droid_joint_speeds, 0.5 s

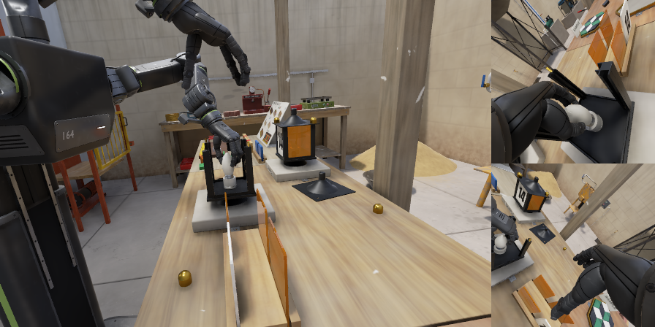R joints 129 51 -105 122 92 -65 48, 462 -119 363, 0 0 -100, 90 43 0, 81, tips 13 -10 103, 18 89 104, 3 90 105, -11 90 102, -24 88 86. L joints 111 47 -126 131 49 -48 73, 441 108 153, -2 1 -100, -88 48 2, 28, tips 13 -20 104, 21 -61 106, 6 -60 105, -8 -34 52, -17 -33 48. Torso joints 700. Base. Camera 529 -568 339, -5 96 -28, 100 3 -8

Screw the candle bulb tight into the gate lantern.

[0.00, -0.01, 0.00, -0.01, 0.00, 0.00, 0.00, 0.00, 0.000, 0.000, 0.000, 0.000, 0.000, 0.000, 0.000, 0.000, 0.000, 0.000, 0.000, 0.000, 0.000, 0.000, 0.000, -0.27, 0.07, 0.30, -0.53, 2.08, 0.11, -3.35, 0.83, 0.001, 0.003, 0.000, -0.001, 0.002, -0.001, -0.002, 0.002, -0.002, 0.000, 0.000, -0.005, 0.000, 0.000, -0.007, -0.001, 0.000, 0.000, -0.002]
